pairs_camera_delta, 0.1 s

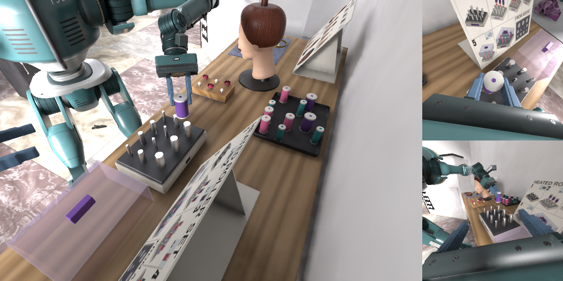R -383 0 459, 79 -38 47, 60 42 -68, 110. L -84 -110 606, 10 99 4, -99 11 -10, 36. Base. Camera 550, 0 -69 -73

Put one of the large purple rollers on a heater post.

R: position x=+0 y=+0 z=+0 | L: position x=-11 y=+24 z=-19 rotation rx=+0.1 ry=+0.0 rz=+0.0 grip=-6 | base forward=+0 left=+0 turn_left=+0.0
